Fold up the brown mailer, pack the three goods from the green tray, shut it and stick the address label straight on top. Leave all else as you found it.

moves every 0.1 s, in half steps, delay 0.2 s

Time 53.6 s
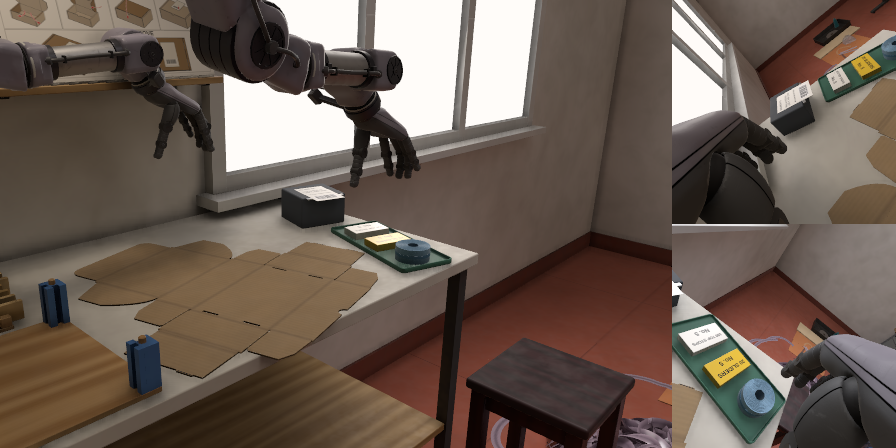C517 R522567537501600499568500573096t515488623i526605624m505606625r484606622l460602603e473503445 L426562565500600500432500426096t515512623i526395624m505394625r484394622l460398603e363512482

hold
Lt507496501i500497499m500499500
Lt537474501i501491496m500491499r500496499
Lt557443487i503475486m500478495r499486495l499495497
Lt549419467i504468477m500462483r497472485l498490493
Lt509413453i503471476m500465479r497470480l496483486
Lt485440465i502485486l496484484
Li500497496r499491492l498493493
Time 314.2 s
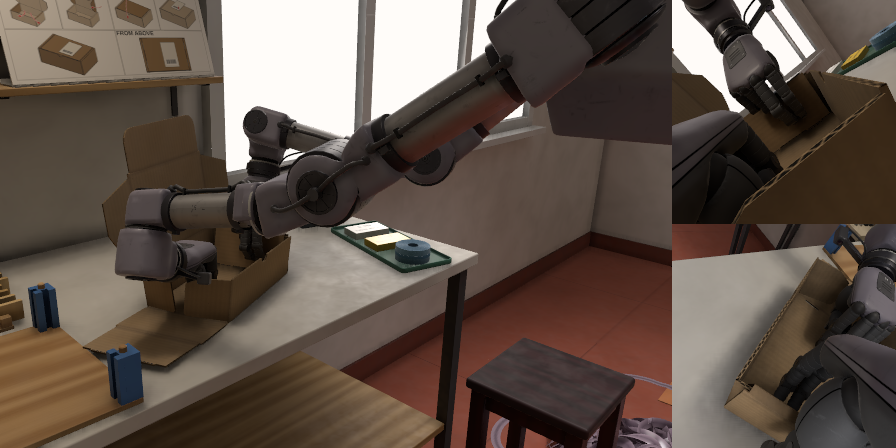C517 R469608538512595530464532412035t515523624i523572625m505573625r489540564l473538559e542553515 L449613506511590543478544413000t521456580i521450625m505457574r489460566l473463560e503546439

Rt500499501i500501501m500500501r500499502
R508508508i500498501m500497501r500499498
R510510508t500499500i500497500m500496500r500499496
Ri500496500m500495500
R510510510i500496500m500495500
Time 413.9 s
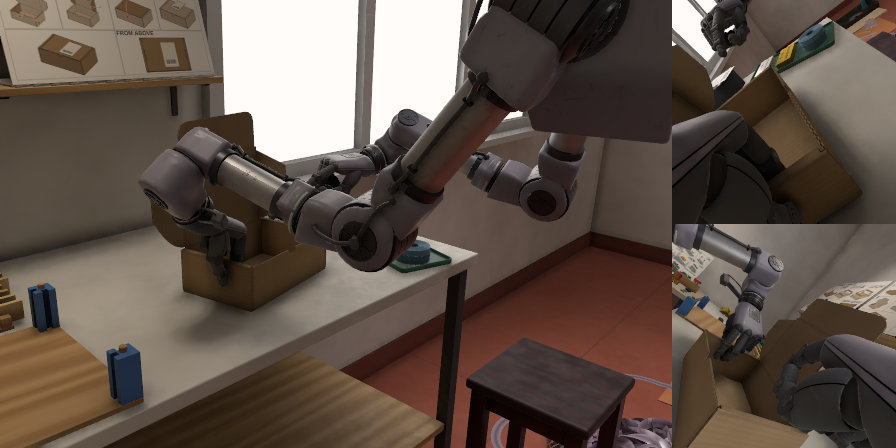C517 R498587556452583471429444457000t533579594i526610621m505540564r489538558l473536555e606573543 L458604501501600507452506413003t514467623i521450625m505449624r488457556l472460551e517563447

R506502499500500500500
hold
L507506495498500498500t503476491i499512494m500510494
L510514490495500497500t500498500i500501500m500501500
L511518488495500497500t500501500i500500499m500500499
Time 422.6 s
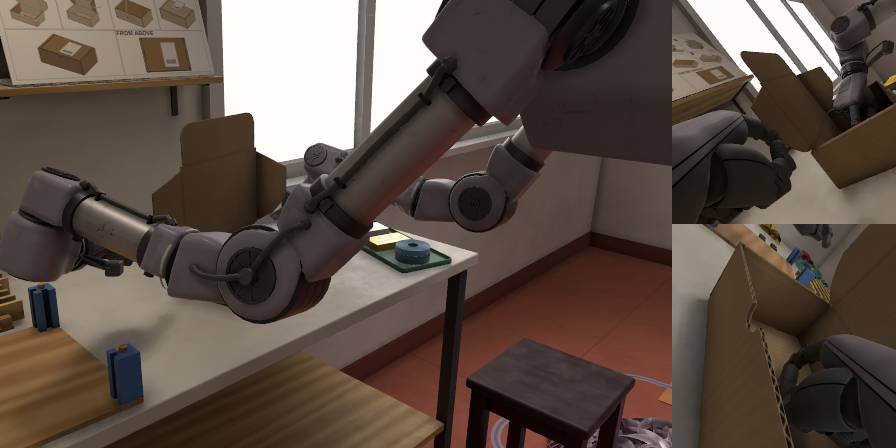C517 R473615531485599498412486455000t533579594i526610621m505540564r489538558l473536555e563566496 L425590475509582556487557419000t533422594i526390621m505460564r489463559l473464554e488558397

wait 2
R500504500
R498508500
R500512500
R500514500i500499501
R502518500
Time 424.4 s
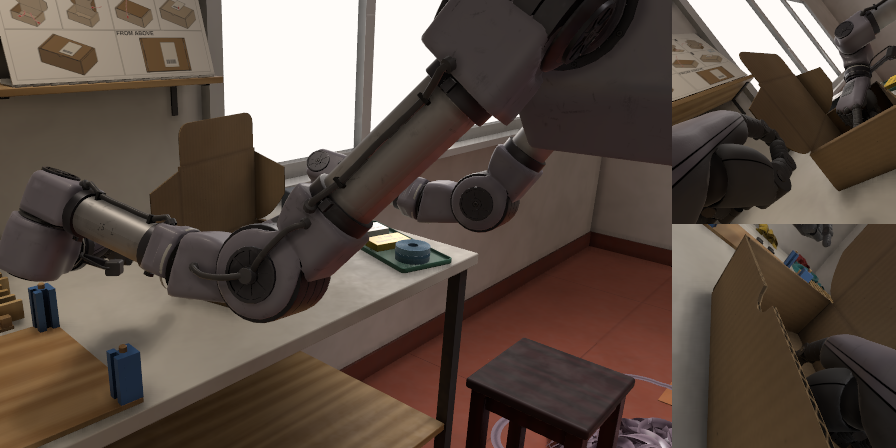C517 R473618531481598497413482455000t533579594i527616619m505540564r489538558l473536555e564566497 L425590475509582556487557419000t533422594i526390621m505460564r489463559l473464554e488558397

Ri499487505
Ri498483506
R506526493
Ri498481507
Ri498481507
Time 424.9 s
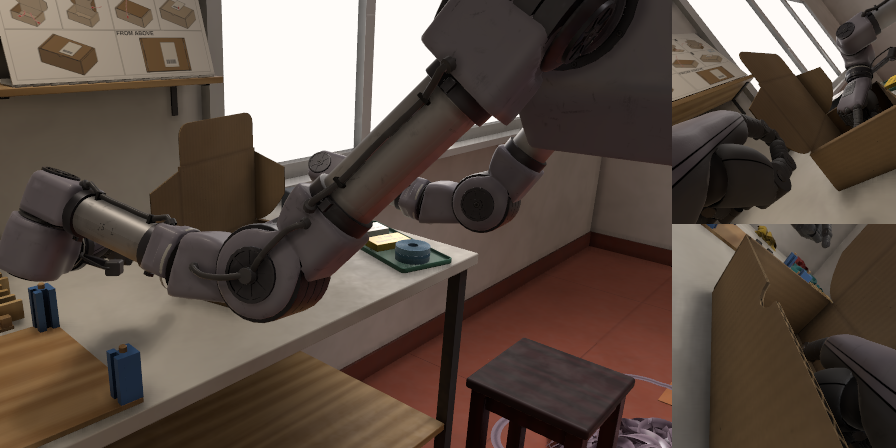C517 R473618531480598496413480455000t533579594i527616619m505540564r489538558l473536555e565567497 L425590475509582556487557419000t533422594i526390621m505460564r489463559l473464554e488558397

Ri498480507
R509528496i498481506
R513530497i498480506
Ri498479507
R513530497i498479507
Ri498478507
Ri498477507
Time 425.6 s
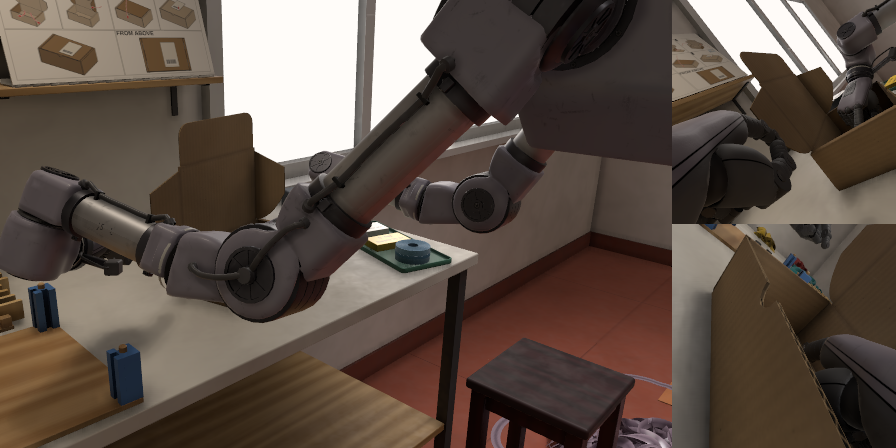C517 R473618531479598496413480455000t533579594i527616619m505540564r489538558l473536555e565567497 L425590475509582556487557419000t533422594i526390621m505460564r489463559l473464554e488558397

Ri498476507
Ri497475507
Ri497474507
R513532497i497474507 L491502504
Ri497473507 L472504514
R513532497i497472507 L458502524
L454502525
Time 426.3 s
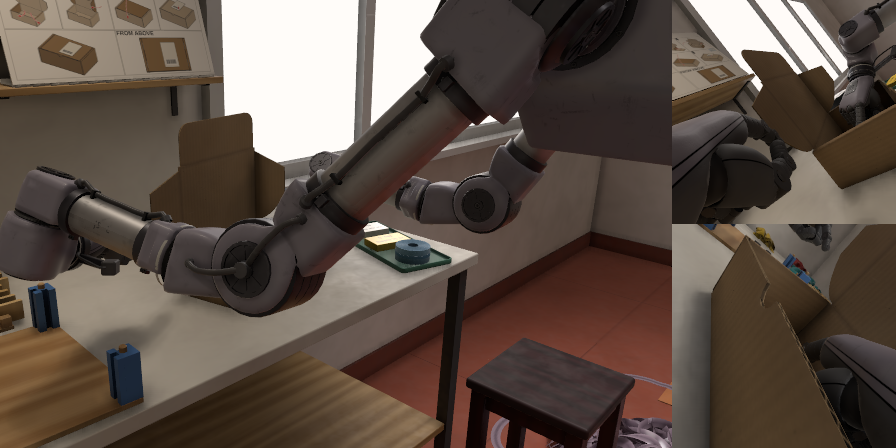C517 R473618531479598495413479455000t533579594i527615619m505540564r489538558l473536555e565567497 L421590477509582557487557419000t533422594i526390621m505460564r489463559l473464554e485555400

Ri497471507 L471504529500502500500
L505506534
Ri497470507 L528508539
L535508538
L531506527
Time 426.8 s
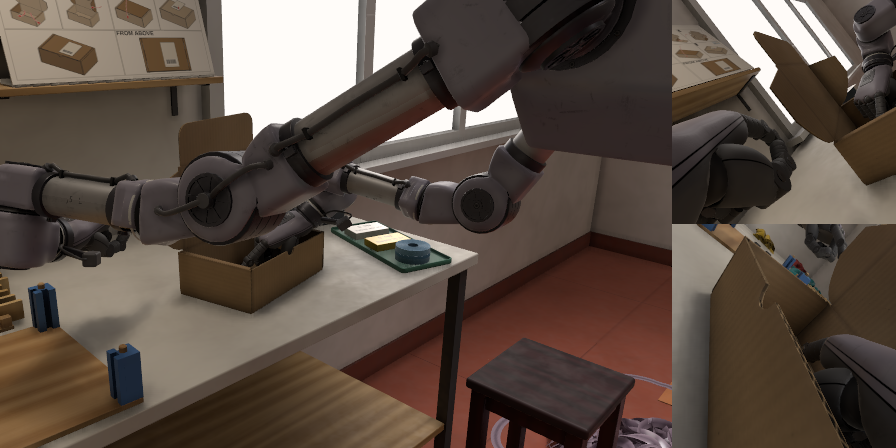C517 R472618531479598495413479455000t533579594i527614619m505540564r489538558l473536555e565567497 L418591487510582557486558419000t533422594i526390621m505460564r489463559l473464554e478544411

Ri497469507 L532504505
L536504485
L542502478
Ri497469507 L551502482500498500500
L562504489500496500500
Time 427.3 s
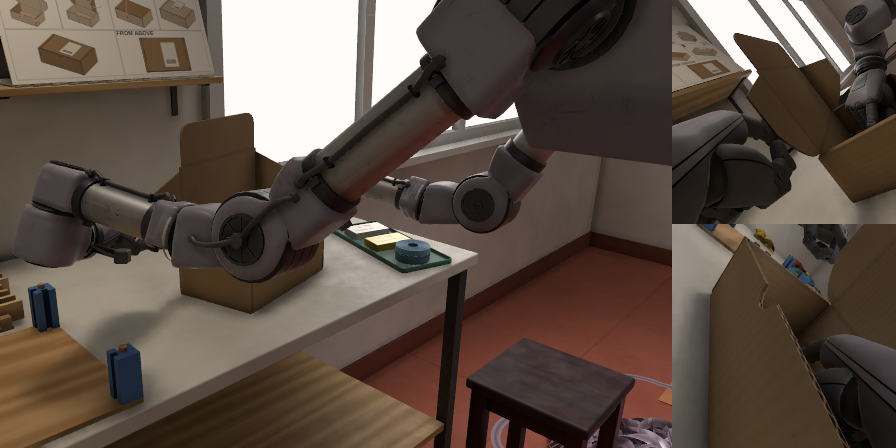C517 R472618531479598495413479455000t533579594i527614620m505540564r489538558l473536555e565567497 L425591488509582556487557419000t533422594i526390621m505460564r489463559l473464554e487555407

Ri497469507 L567504502502492498500i500500501
Ri497468507 L570504517504488499500
L566506533504486499500
L558506543504484499500
L544504553504482501500
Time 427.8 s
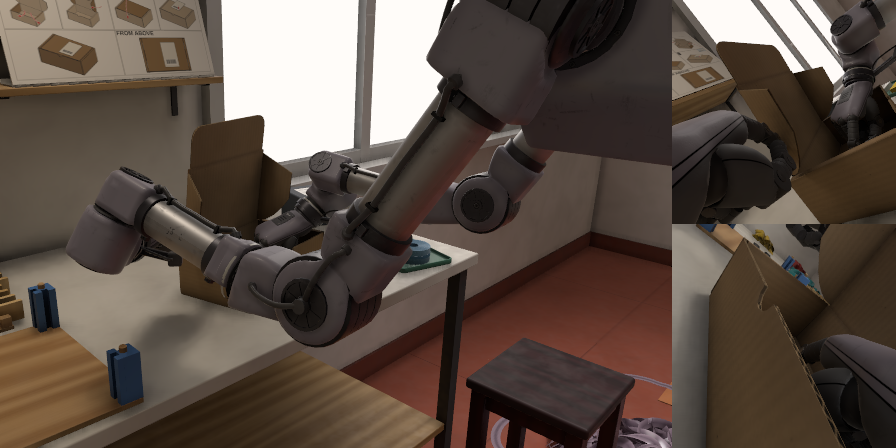C517 R472618531478598495413478455000t533579594i527613620m505540564r489538558l473536555e565567497 L441592490504581558495559419000t533422594i526394623m505460564r489463559l473464554e506569403

L528504557504480501500i501495498
L510504555502482500500i500497499
Ri497468506 L496504544500486500500i500496498
Ri497467506 L488502534502490500500i500496498
L487502532502490500500
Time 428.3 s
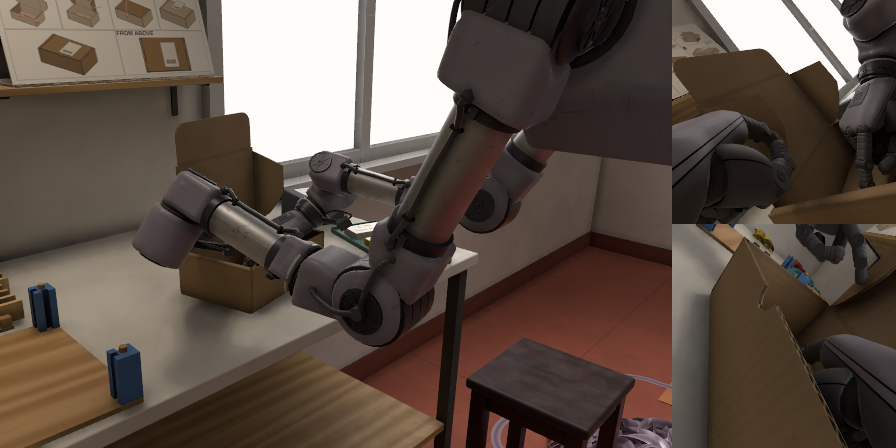C517 R472618531479598495413479455000t533579594i527613620m505540564r489538558l473536555e565567497 L445592504494579561508561421000t533422594i526391622m505460564r489463559l473464554e517571414

L491502525500492500500
Ri497467506 L497502512i500497499
L512500492500500500500
L535498473500504500500
L550498458498506500500i500499499
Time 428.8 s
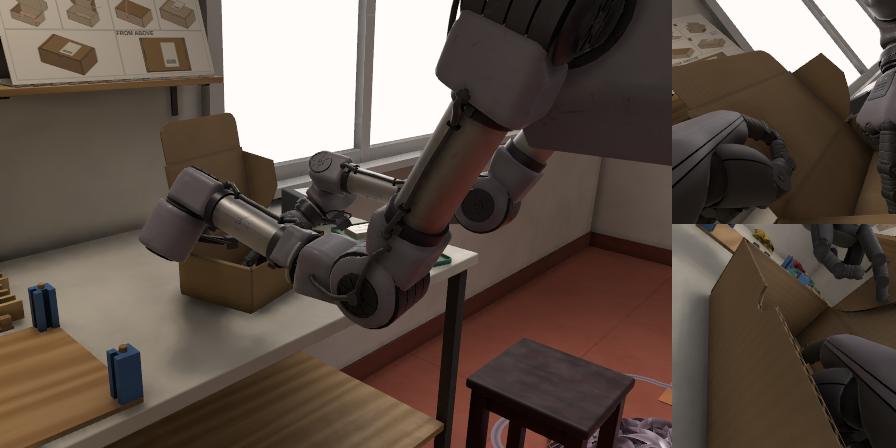C517 R472618531478598495413478455000t533579594i527612621m505540564r489538558l473536555e565567497 L443591509491579561511562422000t533422594i527388621m505460564r489463559l473464554e517569418

L553498454498506500500
L544494448498510500500
L528490439494514499500i500501500
Ri497466506 L518488428492516498500i500502501
L514488427490516498500
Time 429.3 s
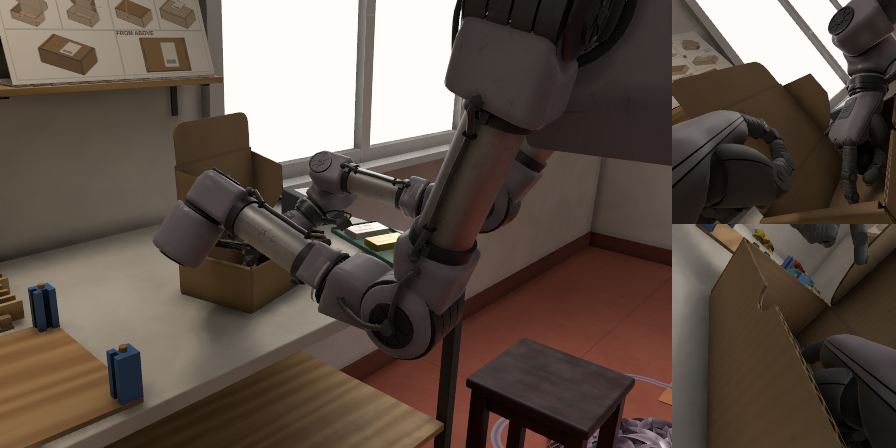C517 R472618531478598495413478455000t533579594i527612621m505540564r489538558l473536555e565567497 L454589495495580560505560420000t533422594i527388620m505460564r489463559l473464554e525575408

L511484421488510497500
L504476407484500499500
L499472400482490498500
L497470401482486498500
L498476424486490499500
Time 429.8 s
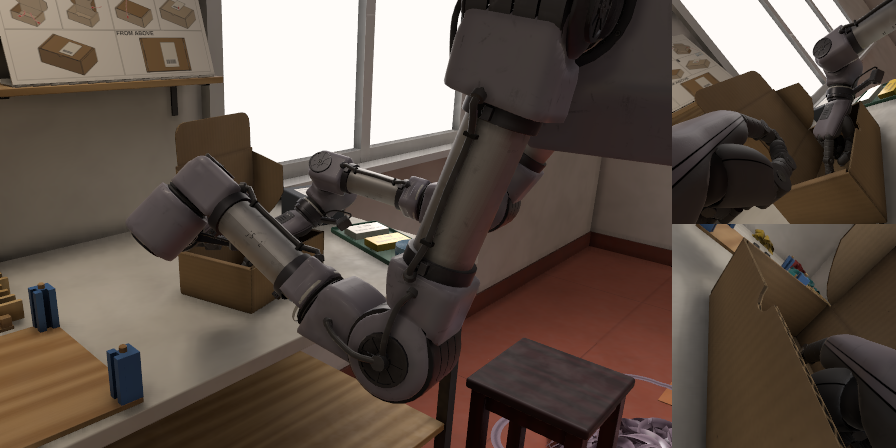C517 R472618531478598495413478455000t533579594i527612621m505540564r489538558l473536555e565567497 L455583472498587549503550413000t533422594i527389621m505460564r489463559l473464554e521576387

L500490463
L504500491
hold
hold
hold
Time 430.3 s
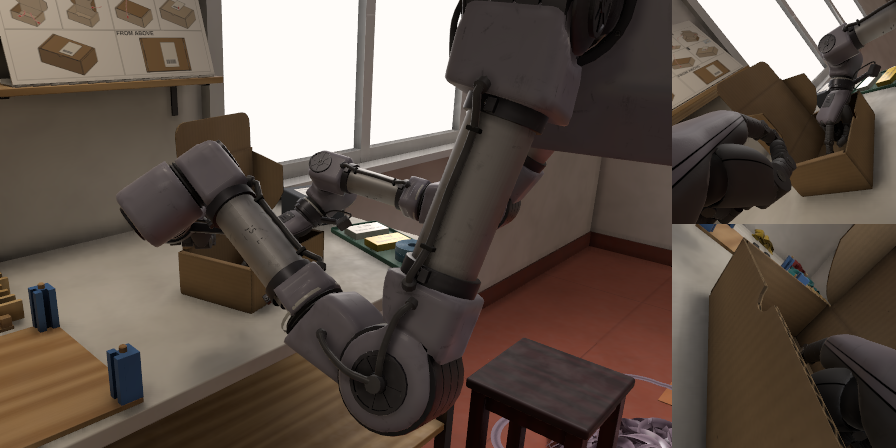C517 R472618531478598495413478455000t533579594i527612621m505540564r489538558l473536555e565567497 L454580462496590544507544411000t533422594i527389621m505460564r489463559l473464554e519574376

hold
L505504497
hold
L507502497
hold
L505502497
R518534500
R518520500
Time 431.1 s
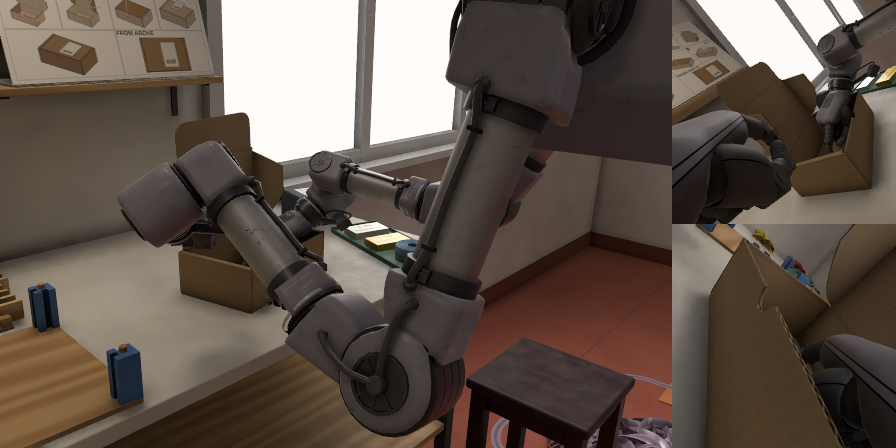C517 R472618531478598495413478455000t533579594i527612621m505540564r489538558l473536555e565567497 L454580462496590544507544411000t533422594i527389621m505460564r489463559l473464554e519574375

R518506500
R516496500
R515486499i497472503
R515470497505500489500i498479501
R512454492504500491500i499492500
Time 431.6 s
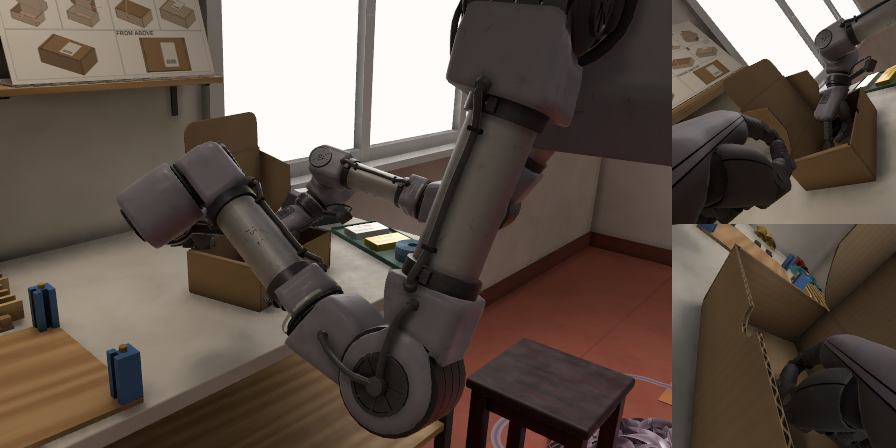C517 R475613531483599497412484455000t533578595i524584626m505540564r489538558l473536555e565567496 L455580461496590544507544411000t533422594i527389621m505460564r489463558l473464554e519574375

R508442492504500493500i502517499
R510442492i502524497
R521444490494500501500i502521496
R531446490489500506500i501512496
R534448493488498508500i501506498
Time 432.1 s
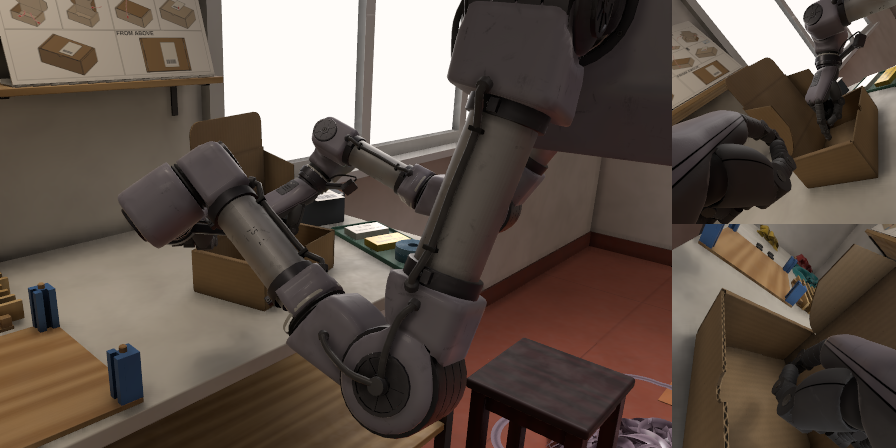C517 R479598528485599496412485456000t533578595i526606623m505540564r489538558l473536555e565568492 L455580461496590544507544411000t533422594i527389621m505460564r489463558l473464554e519574375

R537450492488500508500
R555458483490506506500
R573466473495510505500
R585472467497512503500
R578474470497512503500
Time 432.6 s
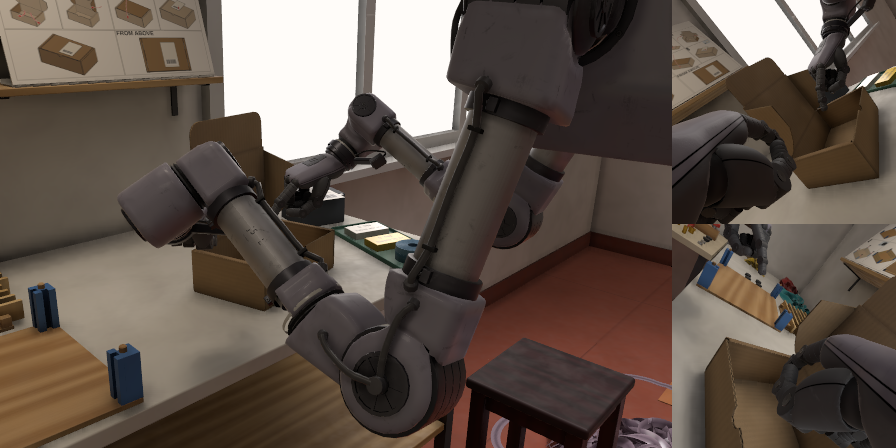C517 R491586524479597490411477460000t533578594i526610621m505540564r489538558l473536555e577573490 L455580461496590544507544411000t533422594i527389621m505460564r489463559l473464554e519574375

R547484484
hold
R500500500498500500500
R498502500
R500502500500500500500t500499500
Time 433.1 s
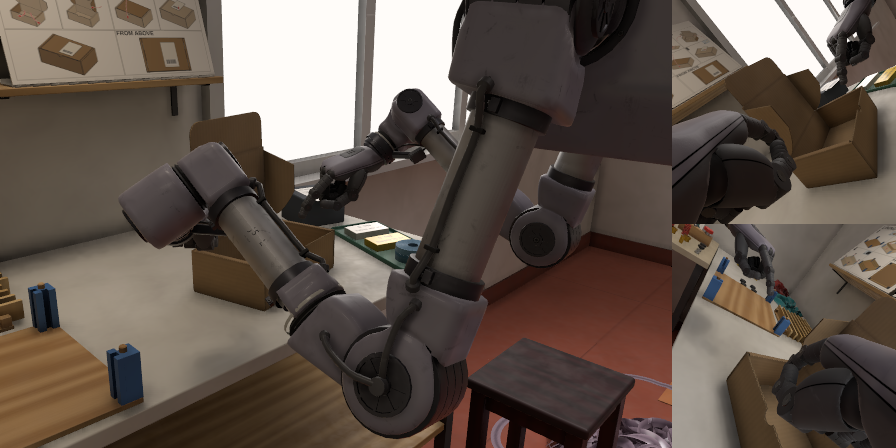C517 R502582520477597490409475466000t533578594i526610622m505540564r489538558l473536555e586576486 L455580461496590544507544411000t533422594i527389621m505460564r489463559l473464554e519574375

Rt500493508m500499504
Rt497472524i500498501m500501525r500500502
Rt492445531i499493503m500526552r500501504l500500501
Rt487428521i499495503m500559554r500502506l500501503
Rt485439506i500496503m500556533r500502506l500501504
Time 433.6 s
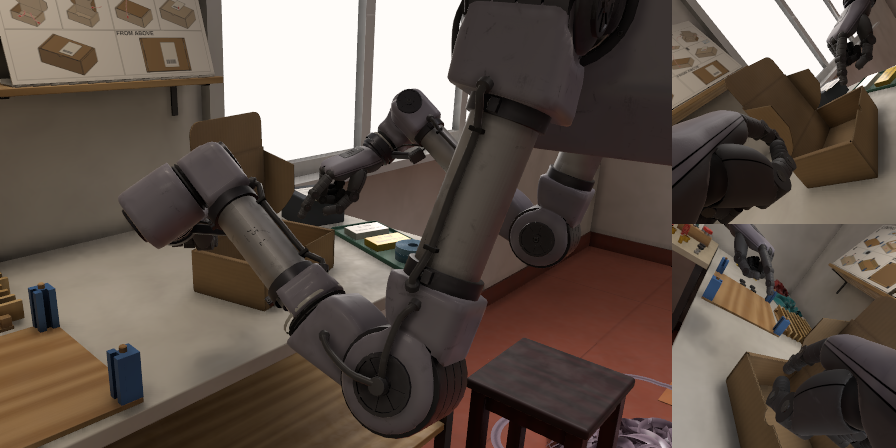C517 R502582520477597490409475466024t528539624i526606623m505551606r489538561l473536555e586576486 L455580461496590544507544411000t533422594i527389621m505460564r489463559l473464554e519574375

Rt490466498i500499501m500535508l500501504
Rt495483496i500501500m500518499
hold
hold
Rm500502500
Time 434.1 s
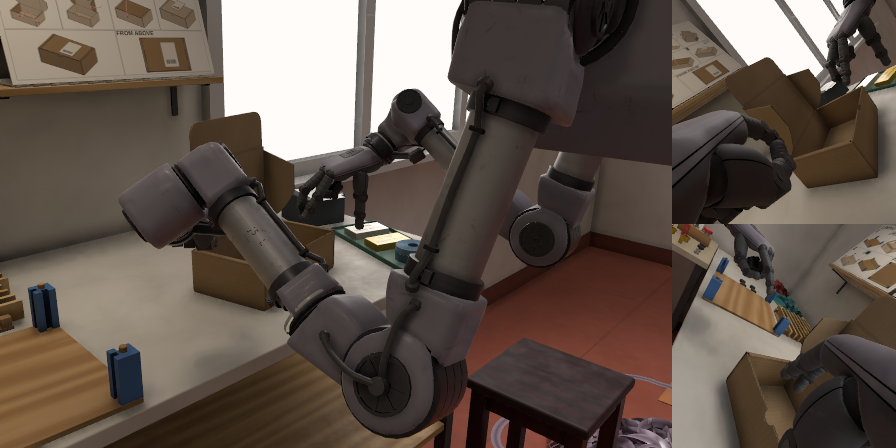C517 R502582520477597490409475466096t516490624i526604625m505604625r489540566l473538560e586576486 L455580461496590544507544411000t533422594i527389621m505460564r489463559l473464554e519574375

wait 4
R500498500 L500498500
R500488500e500488500 L500488500e500488502
R500472500e500472498 L500472500e500472502
R500462500e500460498 L500462500e502460502
R500466500e502462498 L500466500e502464502
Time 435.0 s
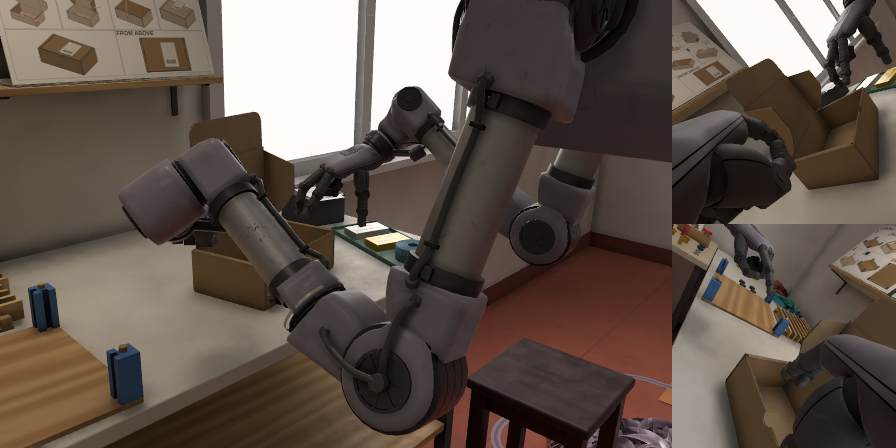C517 R502579520477597490409475466096t516488623i526604625m505606625r489540566l473538560e586573486 L455577461496590544507544411000t533422594i526390621m505460564r489463559l473464554e519571375

R500480500e502476500 L500480500e502476502
hold
hold
hold
hold
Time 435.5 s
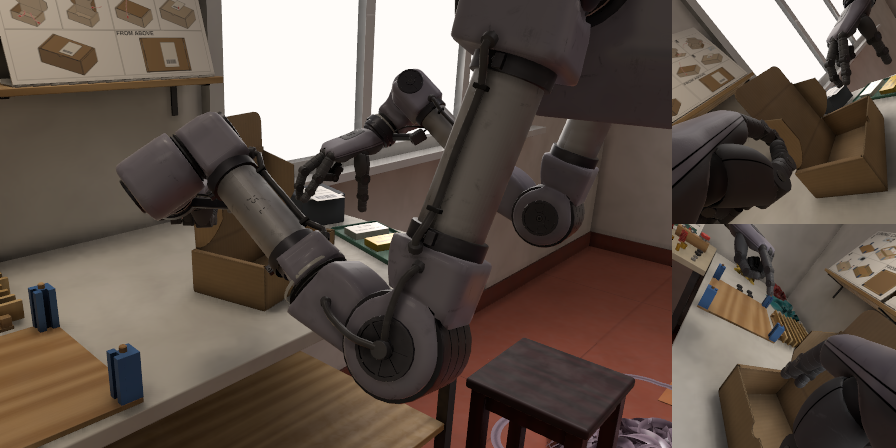C517 R502574520477597490409475466096t516488623i526604625m505606625r489540566l473538560e586568486 L455572461496590544507544410000t533422594i526390621m505460564r489463559l473464554e519566375

hold
B499503500
B497513498
B495528496
B492542495
B490551494
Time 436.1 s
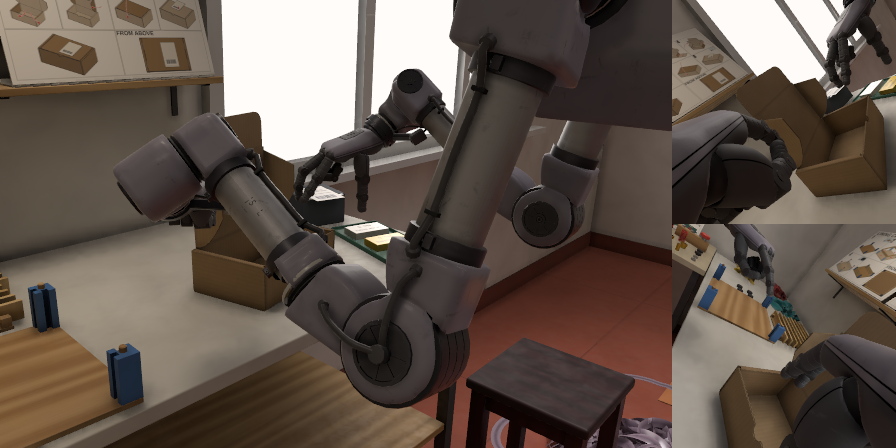C517 R500574514477597491409475466096t516488623i526604625m505606625r489540566l473538560e584568480 L452572456497590544506544411000t533422594i527389621m505460564r489463559l473464554e517566370

B489554493
B489553493
B491546495
B493535496
B496520497
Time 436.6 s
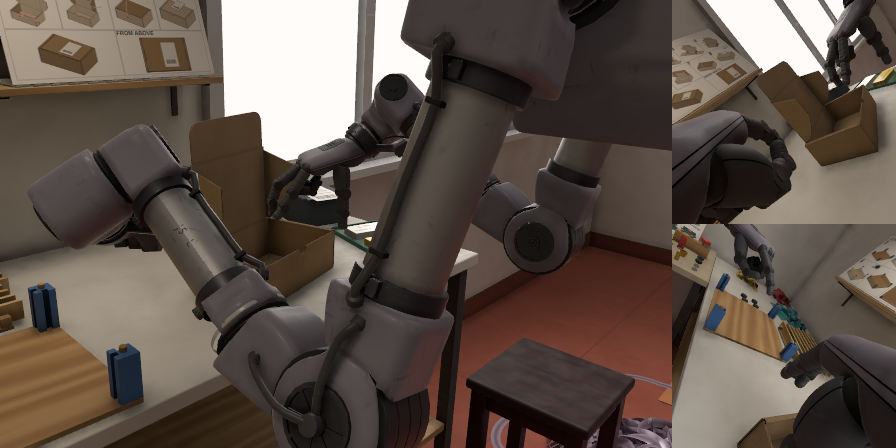C517 R491574490477597491409475468096t516488623i526604625m505606625r489540566l473538560e574568454 L442572433498590544504544410000t533422594i527390621m505460564r489463558l473464554e504566345

hold
hold
hold
hold
hold
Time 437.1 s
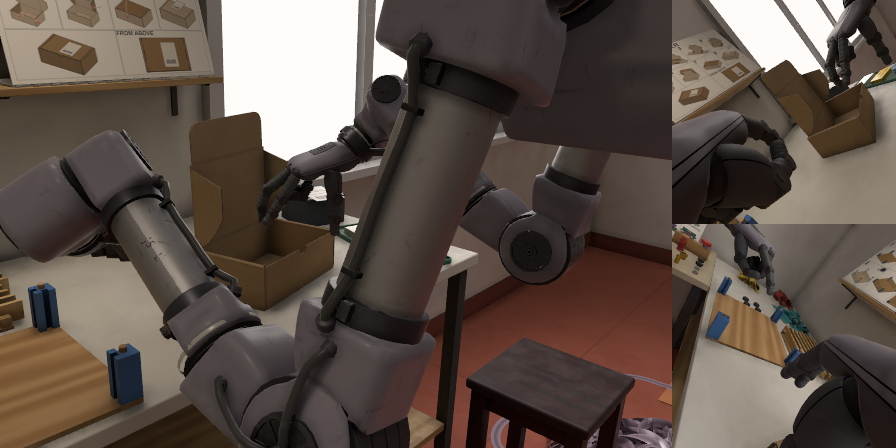C517 R490574487477597491408475469096t516488623i526604625m505606625r489540566l473538560e572568449 L441572430498590544504544410000t533422594i527389621m505460564r489463559l473464554e502566341

hold
hold
R511504535499510496500t499504501i500498500m500498500
R522510568498522491500i500499500m500499500
R529510584498526491500t500509503i500498501m500497501r500500499l500500499
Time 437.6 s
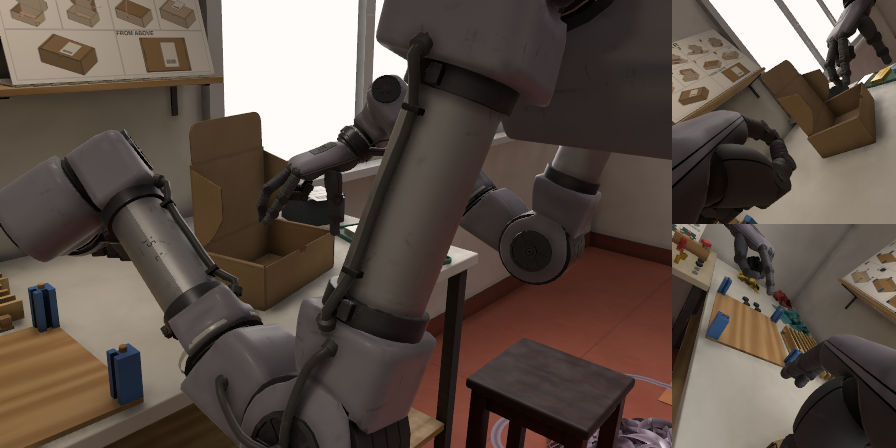C517 R490575489478597491407476472096t515489623i526603625m505606625r489540566l473538560e574568452 L440572429498590544504544410000t533422594i526390621m505460564r489463558l473464554e502566341

R527510582498526491500t500501500m500497500r500500499
R524512579498524491500t500499500i500502499r500501500
R524512579498524491500r500500501
R527510582498526489500l500500501
R527510582498526489500
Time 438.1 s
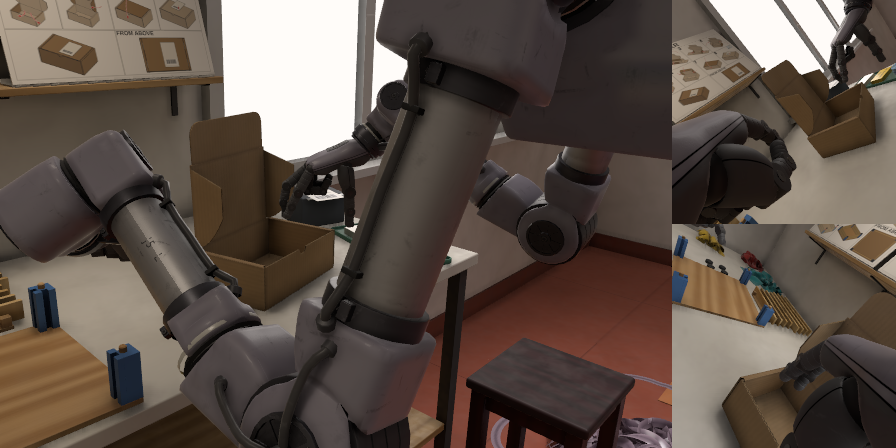C517 R498578512485599493401484495095t515492624i525601626m505602625r489540566l473538559e585566471 L440572429498590544504544410000t533422594i527389621m505460564r489463559l473464554e502566341

R525512581500526490500
R526510579500526492500
R525512581498526491500
R525512581498526489500
R525510581500524490500
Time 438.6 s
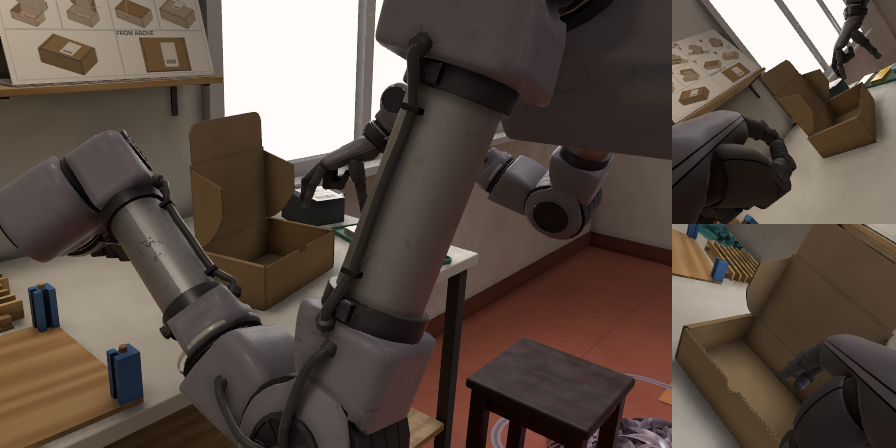C517 R505581535492600493402494520095t515492624i526602625m505602625r489540567l473538560e590560485 L441572429498590544504544410000t533422594i527389621m505460564r489463559l473464554e502566341

R527510575500524492500t500501500i500498500m500498500
R533512563499530496500t500505500i499494500m500495500
R539514547500534500500t500508500m500491500
R544516540500536500500t500504500i500495500m500495500
R545516538500536500500t500504500i500495500m500495500
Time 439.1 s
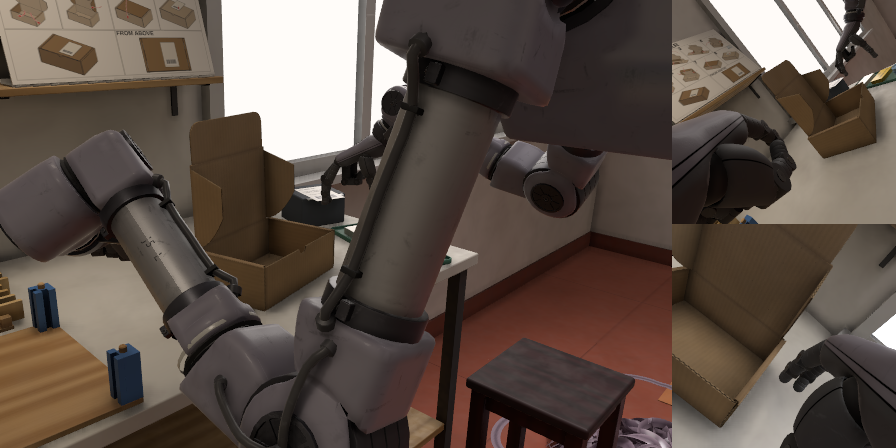C517 R515585555496600493413500549082t515498625i525596625m505595625r489540567l473538560e594556492 L440572429498590544504544410000t533422594i527389621m505460564r489463559l473464554e502566341

R542514540500536502500t500504500i500498500m500498500r500500499
R542514540500536502500t501518501i499492501m500491500r500500498l500500498
R544514540500534500500t500501500i500498500m500498500r500500499l500500499
R542516540498534500500t500507500i500496500m500496500
R542514542498536502500t499493499i500502499m500503500r500500501l500500501
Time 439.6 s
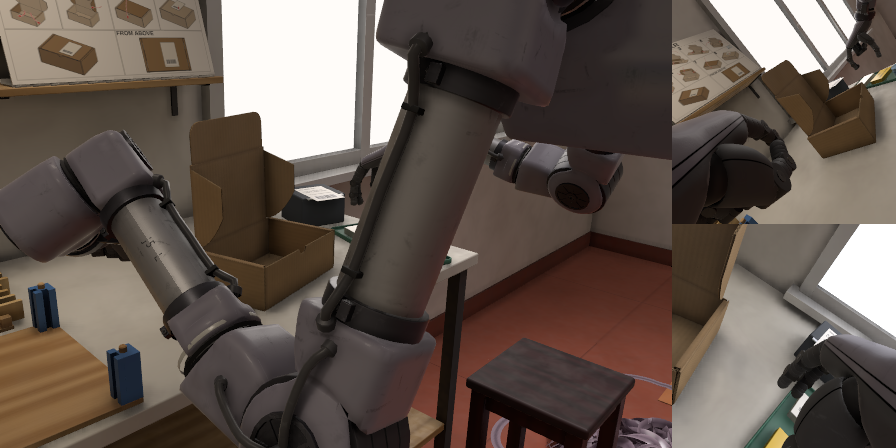C517 R526588565493600494432500573064t516509625i524588626m505588625r489540565l473538559e603554493 L440572429498590544504544410000t533422594i526389621m505460564r489463559l473464554e502566341

R539514537500532502500m500502500
R526508522500520500500
Rt500498500i500501500
hold
R498500500
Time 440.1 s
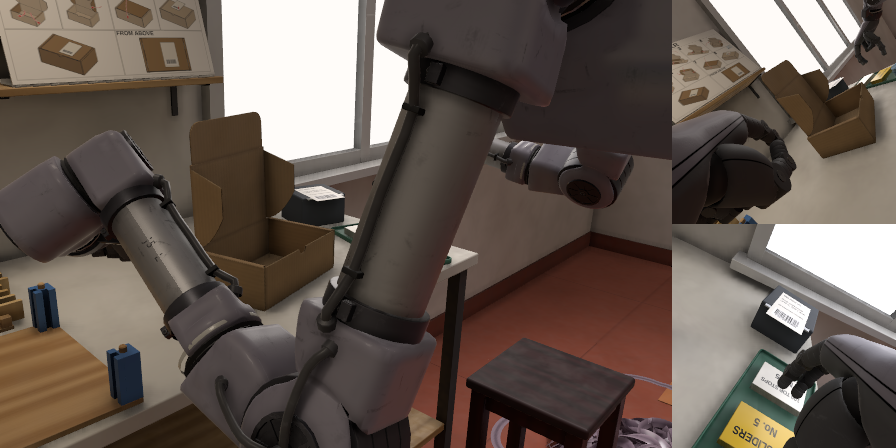C517 R534591573491599494450500587072t515503624i524590625m505591625r489540566l473538560e606553495 L441572429498590544504544410000t533422594i527389621m505460564r489463559l473464554e502566341

hold
hold
R494526507
R491554512
R491562514
R491558514
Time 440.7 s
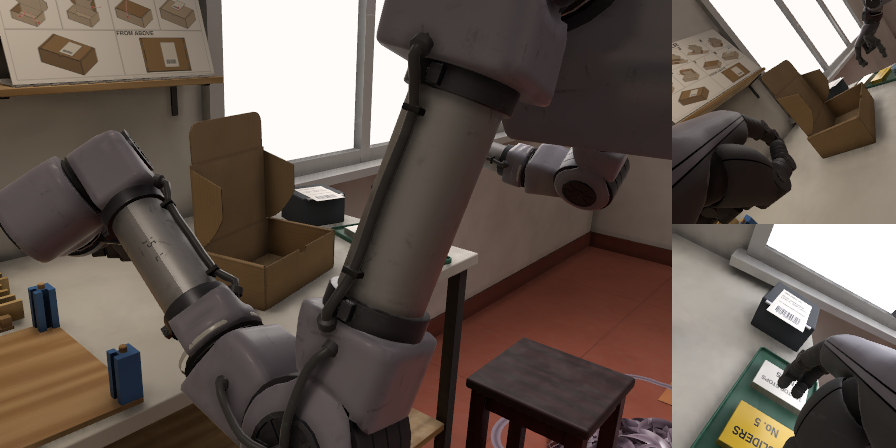C517 R533597574491599494450501586073t515503625i524591625m505591625r489540566l473538560e602554494 L440572429498590544504544410000t533422594i526389621m505460564r489463559l473464554e502566341

R496548509
R497536503
R500530500
R500526500
R500516500
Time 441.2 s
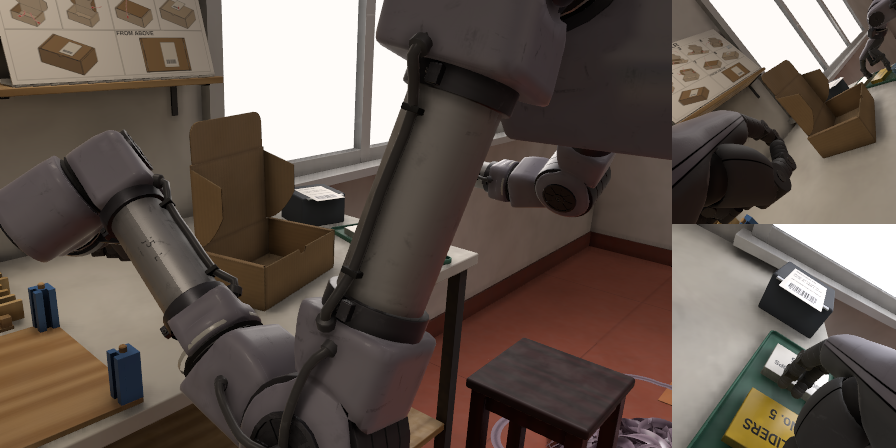C517 R531609576491599494450501586073t515503625i524591625m505591625r489540566l473538560e596556492 L441572429498590544504544410000t533422594i527389621m505460564r489463559l473464554e502566341

hold
hold
Rt500501500i500497500m500498500
Rt500504500i499494500m500495500
Rt500508500i499491500m500491500
Rt500510500i499490500m500490500
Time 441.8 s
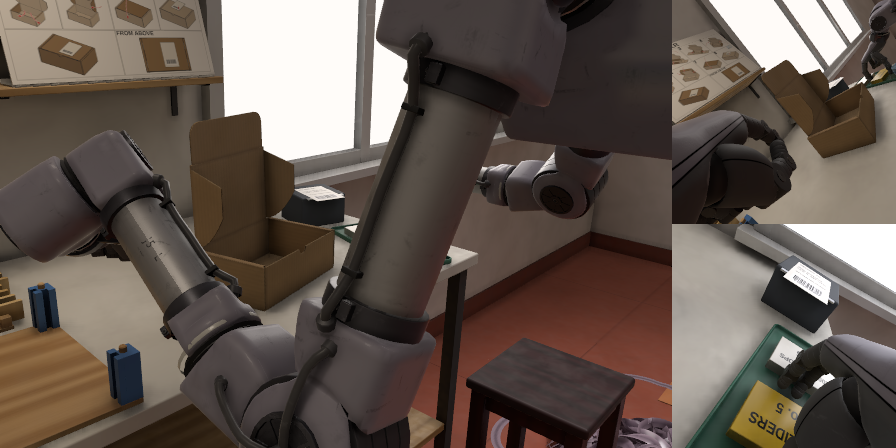C517 R531611576491599494450500586069t515504625i524588625m505589625r489540566l473538560e595556491 L440572429498590544504544410000t533422594i527389621m505460564r489463559l473464554e502566341

Rt500511500i499495500m500490500
Rt500508500i500495500m500495500
Rt500498500i500496500m500499500
Rt501504499i500497500m500497499r500500499l500500499
Rt501511498i500496499m500494498r500500497l500500497
Rt501518497i500494499m500492498
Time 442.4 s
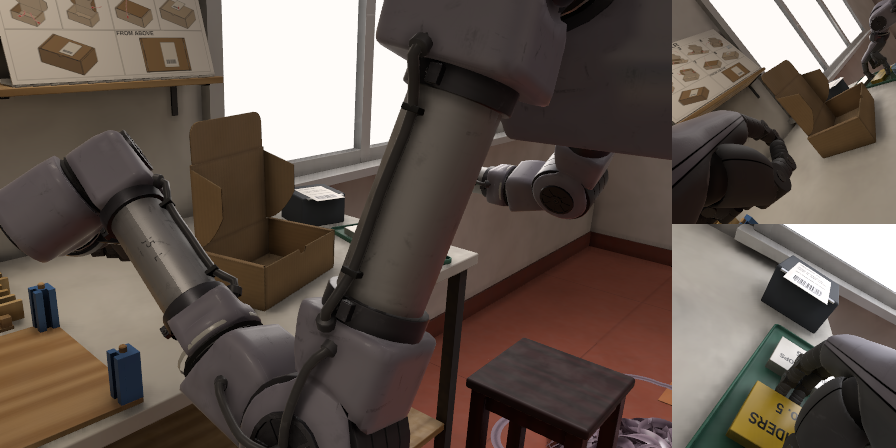C517 R531611576491599494450500586050t515513625i523577625m505578625r489540566l473538559e595556491 L440572429498590544504544410000t533422594i527389621m505460564r489463559l473464554e502566341

Rt501516498r500500497l500500497
Rt501517497i499490499m500490498r500500497l500500498
Rl500500498
Ri499491499r500500497l500500498
R500496500l500501498
